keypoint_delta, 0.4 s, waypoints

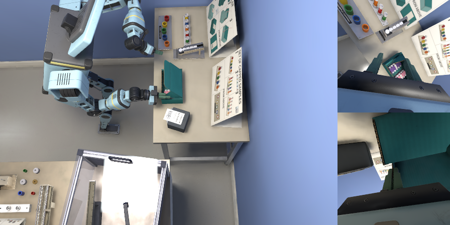R -84 1786 802, 97 26 3, -3 1 100, 3. L -143 1648 1046, 61 76 21, 65 -33 -69, 58. Base. Camera 2686, -4 93 36, 100 5 0

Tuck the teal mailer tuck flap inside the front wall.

R500500500500499495500500504 L537444457469532511436531466 B501500500
